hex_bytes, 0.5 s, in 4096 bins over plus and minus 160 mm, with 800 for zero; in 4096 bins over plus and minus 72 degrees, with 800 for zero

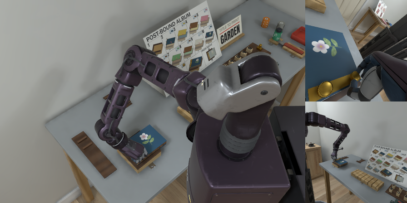R -64 1037 594, 0 100 0, 98 0 -20, 7, tips 14 25 90, 15 52 91, 6 37 60, -8 34 54, -18 33 49. Base. Camera 1895, 0 77 64, 100 0 0

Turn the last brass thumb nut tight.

8017EA8088017FFE0FFFF80B81C8048057FF80E8018017D88017FF7E18018017D3800800800
